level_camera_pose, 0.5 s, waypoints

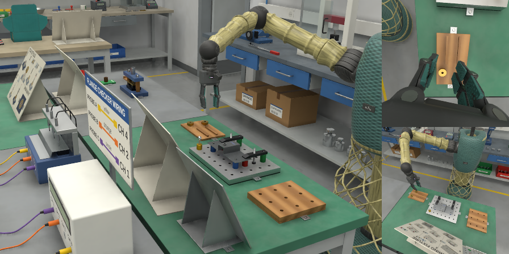R 91 625 1876, 3 99 -15, -97 0 -22, 43. Camera 753, 0 37 93, 100 -1 0
R523656719503599485403500478043

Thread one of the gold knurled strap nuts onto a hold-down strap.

R519671729500600499410500457043
